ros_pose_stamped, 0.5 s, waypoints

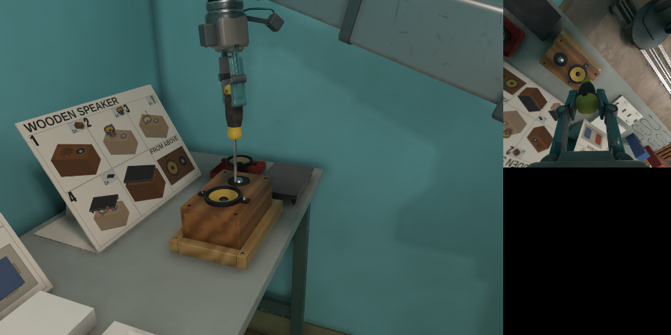R 719 -329 316, -8 2 -100, -73 68 7, 32. Base. Camera 438 286 466, 34 -85 -40, -93 -37 -1
pose: {position: {x: 0.7192, y: -0.3291, z: 0.3164}, orientation: {x: 0.399, y: -0.916, z: -0.026, w: 0.033}}
gripper: {position: 0.0322}
base: {forward: 0.0000, left: 0.0000, turn_left: 0.000}

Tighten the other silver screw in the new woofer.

pose: {position: {x: 0.7392, y: -0.3294, z: 0.3203}, orientation: {x: 0.854, y: -0.519, z: -0.039, w: 0.008}}
gripper: {position: 0.0013}
base: {forward: 0.0001, left: 0.0002, turn_left: 0.000}
